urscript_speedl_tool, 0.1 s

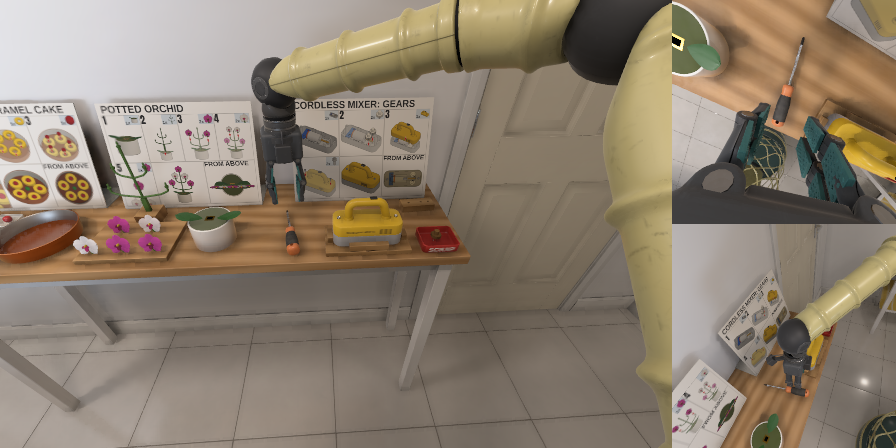R -115 353 583, -1 100 1, 98 1 22, 47. Camera 515, 0 61 79, 100 0 0

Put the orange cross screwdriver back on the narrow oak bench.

halt
